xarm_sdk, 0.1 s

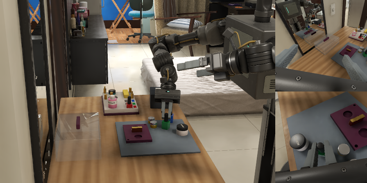R 423 -32 908, 21 71 -67, 96 -28 0, 16. L 460 395 1244, 71 -62 -32, -70 -61 -38, 110. Base. Camera 801 1455 1577, -16 -93 -34, -99 16 1
right.set_servo_cartesian([422.8, -32.4, 908.0, 179.9, -47.9, 73.8])
right.set_gripper_position(122)
left.set_servo_cartesian([460.0, 394.7, 1244.1, -130.6, -60.3, -94.5])
left.set_gripper_position(850)
base.move(0.0, 0.0, 0.0)

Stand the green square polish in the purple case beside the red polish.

right.set_servo_cartesian([427.2, -41.1, 938.8, 180.0, -48.4, 71.7])
right.set_gripper_position(77)
left.set_servo_cartesian([459.9, 394.5, 1244.2, -130.6, -60.3, -94.5])
base.move(0.1, 0.0, 0.0)
